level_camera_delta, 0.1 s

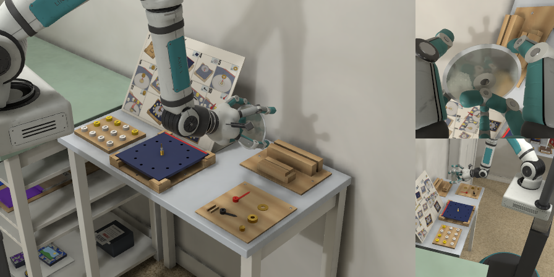R 100 760 1394, 69 42 59, -65 73 24, 93, tips 0 -80 147, 62 -20 148, -12 -17 99, -38 51 148, -53 -17 147. Base. Camera 923, -1 49 87, 100 1 0

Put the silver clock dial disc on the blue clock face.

R449500514481500518498t500501500i496502500m500500500r503497500l502500499 B500500500
